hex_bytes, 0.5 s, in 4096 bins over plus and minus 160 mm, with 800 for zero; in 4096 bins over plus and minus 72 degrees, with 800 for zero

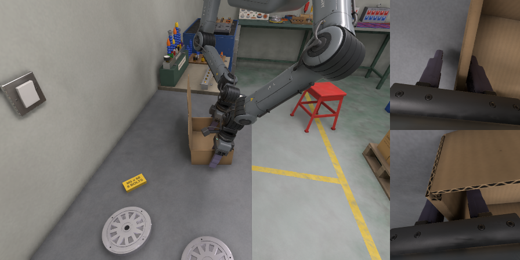R 83 641 848, -35 93 14, -9 11 -99, 38. L 73 639 604, -35 93 -11, 0 11 99, 41. Base. Camera 671, 0 62 78, 100 0 0

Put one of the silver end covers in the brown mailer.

68D7A548775D8937F45D897079549175576F7F85C0800800800
